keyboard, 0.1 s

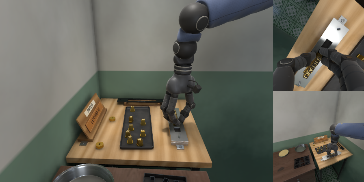R 151 363 641, -3 100 -2, -90 -3 -44, 11, tips 0 -18 176, 15 12 177, -15 18 178. Base. Camera 406, -1 36 93, 100 1 0

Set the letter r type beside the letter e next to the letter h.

> z3 index 0 2 1 middle 0 -2 0
